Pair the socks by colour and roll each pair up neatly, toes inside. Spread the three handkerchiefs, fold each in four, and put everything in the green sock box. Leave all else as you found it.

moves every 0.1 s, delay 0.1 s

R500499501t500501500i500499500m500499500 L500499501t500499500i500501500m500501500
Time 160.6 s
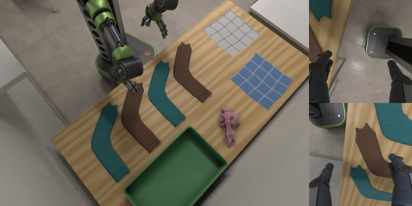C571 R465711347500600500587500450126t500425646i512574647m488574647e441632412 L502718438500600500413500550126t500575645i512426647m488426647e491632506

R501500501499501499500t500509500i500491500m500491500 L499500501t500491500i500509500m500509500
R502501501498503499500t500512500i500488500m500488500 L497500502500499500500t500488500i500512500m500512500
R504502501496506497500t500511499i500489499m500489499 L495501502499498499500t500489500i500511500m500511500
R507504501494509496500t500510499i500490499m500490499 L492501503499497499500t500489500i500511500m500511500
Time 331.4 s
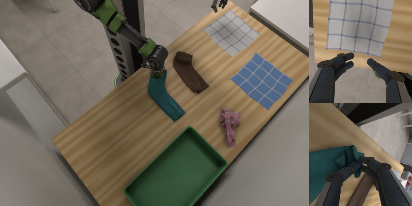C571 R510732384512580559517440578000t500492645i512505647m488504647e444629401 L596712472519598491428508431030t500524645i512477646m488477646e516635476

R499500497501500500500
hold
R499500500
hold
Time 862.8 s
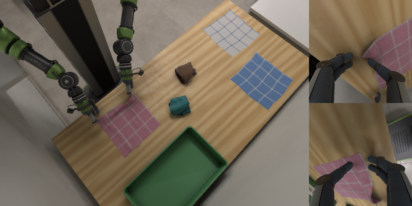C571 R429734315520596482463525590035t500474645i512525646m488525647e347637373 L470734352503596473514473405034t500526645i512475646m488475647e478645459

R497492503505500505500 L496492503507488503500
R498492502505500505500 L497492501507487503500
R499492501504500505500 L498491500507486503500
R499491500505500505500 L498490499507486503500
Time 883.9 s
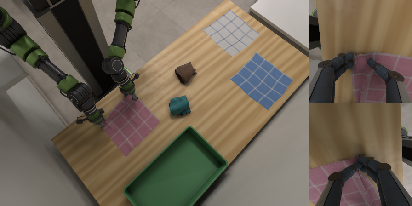C571 R434739309500600500448500585000t500496645i512505647m488504647e364644372 L470739346501600499573499431031t500524646i512477647m488477647e475650436

hold
Lt500499500
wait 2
L500503500t500495500i500505500m500505500
L501503500
L501503500500501500500t500495500i500505500m500505500
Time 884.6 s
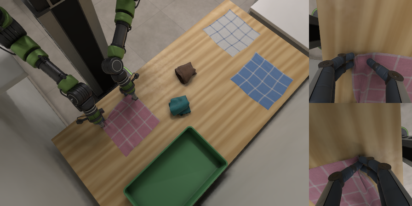C571 R434739309500600500448500585000t500496645i512505647m488504647e364645372 L470739346501600499573499431026t500522645i512479647m488479647e474650435

L502502500t500495500i500505500m500505500
L502503500t500495500i500505500m500505500
Lt500495500i500505500m500505500
L501503499500500501500t500495500i500505500m500505500
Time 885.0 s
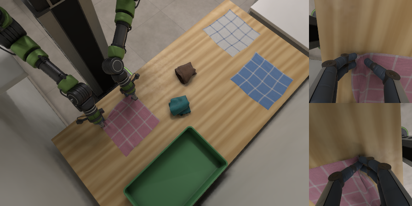C571 R434739309500600500448500585000t500496645i512505647m488504647e364645372 L471739345501600499572499431015t500516645i512484646m488484646e474650435

Lt500496500i500505500m500505500
L501503499501500501500t500496500i500505500m500505500
L502503500t500496500i500505500m500505500
L502502500501500501500i500505500m500505500
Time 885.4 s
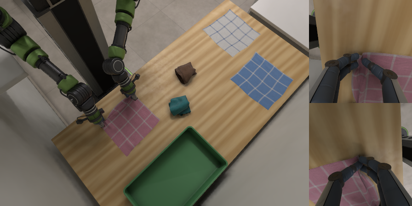C571 R434739309500600500448500585000t500496645i512505647m488504647e364645372 L471739345500600500572500431003t500510645i512490646m488490646e474650435

L502503500t500497501i500505500m500505500
Lt500497501i500505500m500505500
L501503500t500496501i500505500m500505500
Lt500501500i500506500m500506500
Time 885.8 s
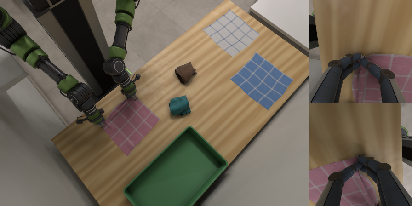C571 R434739309500600500448500585000t500496645i512505647m488504647e364645372 L471739344500600500572500431000t500508646i512493647m488493647e474650435

Li500507499m500507499
L501504500501500500500t500490496i500509496m500509496
Lt500479490i500514492m500515492
Lt500472484i500519488m500520488
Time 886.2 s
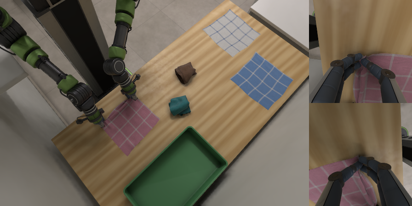C571 R434739309500600500448500585000t500496645i512505647m488504647e364645372 L471739344499600500572501431000t500508646i512496647m488495647e474650434

Li500519489
Lt500475485
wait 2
R500498500500500501500 L501500501
R500495500501500501500 L501497501501500501500
R501489499502500501500 L502492500
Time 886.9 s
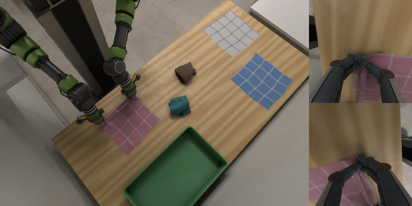C571 R434739309500600500448500585000t500496645i512505647m488504647e364645372 L472739344499600501572501431000t500507645i512497646m488495647e474651434

R502485498502500501500 L502487498501500502500
R503482498502500502500 L503484498502499502500
R503481497503500502500 L504483497502499502500
R505481495503501502500 L505483495503499502500
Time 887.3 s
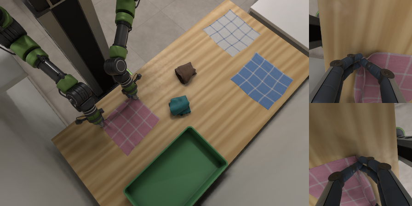C571 R435734309498600502448497585000t500496645i512505647m488504647e365645372 L472735344497600502572504431000t500507645i512497646m488495647e474650435

R506480494504501502500 L506483494503499503500
R507481492504502502500 L507483492503499503500
R508481491503501502500 L508484492503499503500
R509483490503501502500 L508485492503499503500
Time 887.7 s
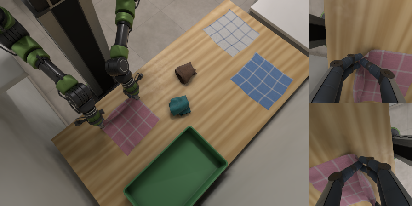C571 R437727306496600507450492586000t500496645i512505647m488504647e367645371 L474729341494600506573508432000t500507645i512497646m488495647e473651434

R510484490503501503500 L509486492502499503500
R511486489504502503500 L509488491502498503500
R511488489 L509491491502498503500
R511490488503501502500 L509493491503498503500
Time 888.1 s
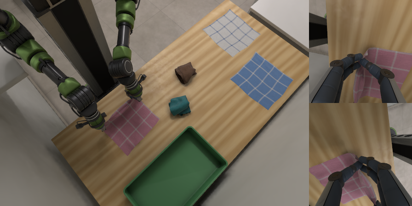C571 R441722302493599511452487586000t500496645i512505647m488504647e373648367 L478724338490599509574514434000t500507645i512497646m488495647e472651430

R511492488503501502500 L510494490503499502500
R512493487504501502500 L510495490503499502500
R512494487504502502500 L510496490502499503500
R513495486504502502500 L510496490502499503500
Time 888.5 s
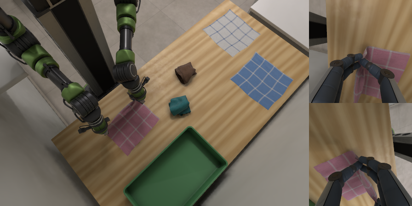C571 R445719298491598516453482586000t500496645i512505647m488504647e379649362 L481723334486598512574518436000t500507645i512497646m488495647e472651424

R514495486503502502500 L510496490502499503500
R514496485503501502500 L511497490502499502500
R513497486 L510498491502499502500
R511498489502501501500 L509498492502499502500
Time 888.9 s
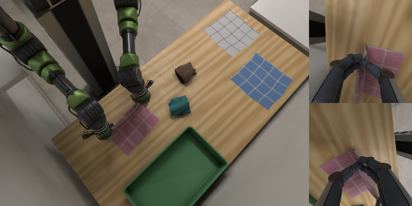C571 R449718292489597520455477586000t500496645i512505647m488504647e386651356 L485722331483598514574522437000t500507645i512497646m488495647e473651419

R508498492 L506499494
R505498495 L503499496501499501500
R502499498501500500500
hold
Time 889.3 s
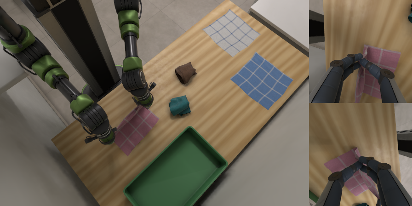C571 R452718290489597521456476586000t500496645i512505647m488504647e388651354 L486722329481597516575524438000t500507645i512497646m488495647e473650416

hold
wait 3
L499499502
hold
hold
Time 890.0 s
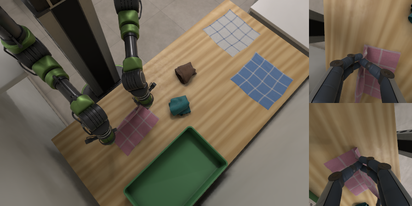C571 R452718290489597522455476586000t500496645i512505647m488504647e389651353 L486722329481597516575524438000t500507645i512497646m488495647e473650416

hold
L500500501
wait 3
R502499499 L501500500
R504500497 L503500498500499500500
R507500494500501501500 L505501496500498500500
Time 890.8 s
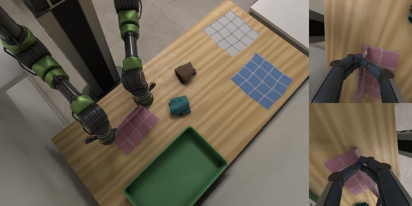C571 R452718290489597522455476586000t500496645i512505647m488504647e389651353 L486722329481597516575524438000t500507645i512497646m488495647e473650416

R509502492501501501500 L507502494499498500500
R512502490 L508503492499497499500
R513503488501502500500 L508503492499497499500
R512504489501502500500 L508504492499497499500
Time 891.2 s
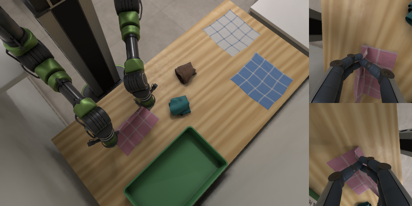C571 R455718287488597522456475586000t500496645i512505647m488504647e392651350 L488722327481597515576524440000t500507645i512497646m488495647e474650414

R512505489 L508504493499497500500
R511506490501501500500 L508505493499497500500
R511506490501501501500 L508505493499497499500
R510507491 L507507494500497499500
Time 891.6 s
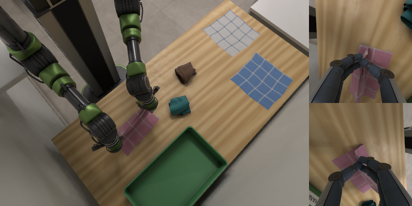C571 R460721283488596524458473587000t500496645i512505647m488504647e398650344 L492724324481597513579523443000t500507645i512497646m488495647e475650410

R509508491501501501500 L507507494500497499500
R509509491501501500500 L507508494500497500500
R508511491502501500500 L507508494
R508513492502501501500 L507509495500498500500
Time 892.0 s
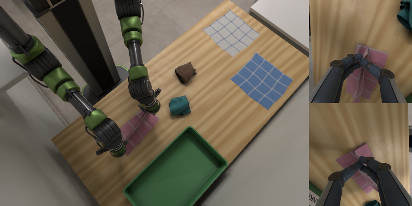C571 R463724279488596526459471587000t500496645i512505647m488504647e403650339 L494727321481597513581523446000t500507645i512497646m488495647e476649406

R508514493502501501500 L506510495500498500500
R508514493501501501500 L506511495500497500500
R507515494501501501500 L505511496
R505515495502501501500 L504511496500498500500
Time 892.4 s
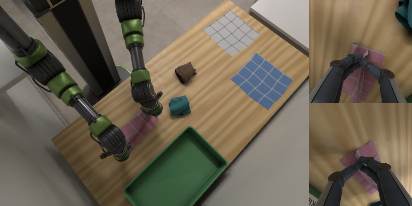C571 R465728277487595528461469586000t500496645i512505647m488504647e406648336 L496730319481597512582523447000t500507645i512497646m488495647e477648403

R505515496 L504511497
R504514497501501500500 L503512498499498499500
R504513497501501500500 L503511498
R503512498 L502509499
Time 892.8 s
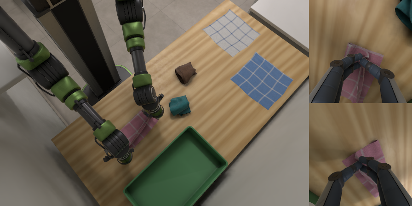C571 R467733275486594530462467586000t500496645i512505647m488504647e410647331 L498734318480597512583523449000t500507645i512497646m488495647e477647400

R502509499500501500500 L501507500500499500500
R501505500500501500500
hold
hold
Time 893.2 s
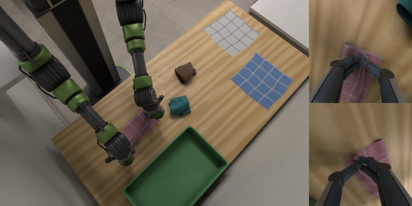C571 R468737274486594531463466586000t500496645i512505647m488504647e413646329 L498737317481597511584522450000t500507645i512497646m488495647e478647398

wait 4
R499499501
hold
hold
hold
R499497502 L499497501
R499495502 L498494502500501500500
